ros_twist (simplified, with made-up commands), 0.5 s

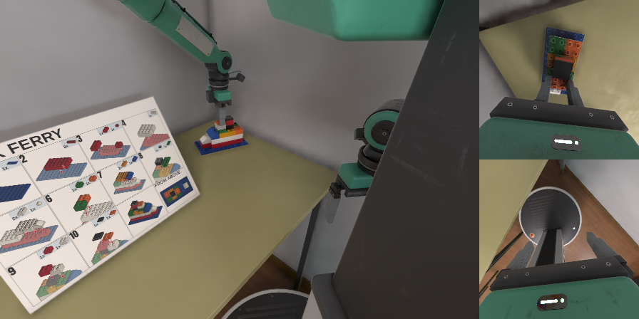R 123 -103 108, 0 0 -100, 0 -100 0, 110. L 629 157 103, 0 1 -100, -95 -30 0, 31. Base. Camera -204 190 491, 82 -11 -56, -12 -99 1

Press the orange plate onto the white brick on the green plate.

right_twist: {linear: {x: 0.001, y: 0.000, z: 0.000}, angular: {x: 0.00, y: 0.00, z: 0.00}}
right_gripper: {position: 0.110}
left_twist: {linear: {x: 0.003, y: -0.002, z: 0.015}, angular: {x: 0.00, y: 0.00, z: 0.00}}
left_gripper: {position: 0.043}
cmd_vel: {linear: {x: 0.000, y: 0.000}, angular: {z: 0.000}}
